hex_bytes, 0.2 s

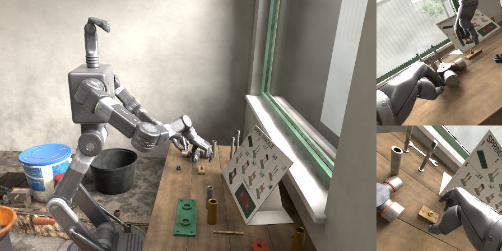R 88 670 1398, 0 100 0, 100 0 -4, 48, tips 16 3 125, 15 89 125, 6 43 74, -10 40 66, -21 39 60. L 0 715 1600, 46 83 -32, -83 53 19, 0, tips 14 -40 123, 23 -49 125, 6 -49 125, -10 -41 60, -21 -40 54. Base. Camera 739, 1 33 94, 100 -3 0

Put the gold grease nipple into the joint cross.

7FD803851800800800A4380185D804801791802800800800800800800800800800800800800800800800FFF800800800800800800800800800800800800800800800800800800
